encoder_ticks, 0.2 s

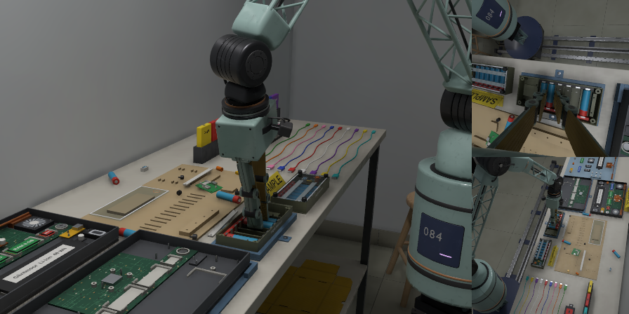R joints 6 36 107 -9 50 -117, 680 -111 863, -24 -9 -97, 86 45 -25, 22. Torso joints 15. Base. Camera 1403 696 1299, -61 -74 -28, -78 63 2
2119,2459,3269,1948,2618,716,22,15,0,0,2048

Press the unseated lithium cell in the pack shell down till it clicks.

2124,2450,3271,1958,2619,770,22,15,0,0,2048
